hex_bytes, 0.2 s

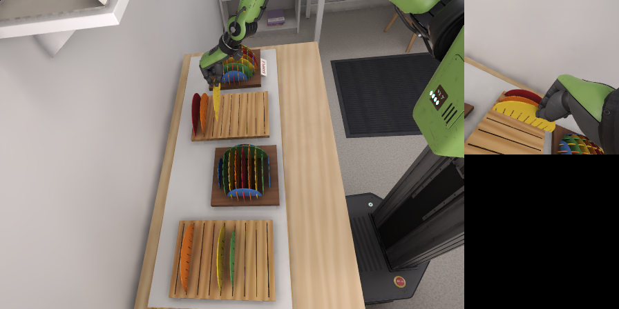R -159 662 706, -6 100 -6, -99 -5 16, 0, tips 15 42 125, 16 54 126, 7 44 67, -11 41 60. Base. Camera 843, -13 84 53, 99 15 0

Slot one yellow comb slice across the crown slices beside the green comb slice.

80E8106EB7FC8087FAFFF800800800800800800800800800800800800800800800
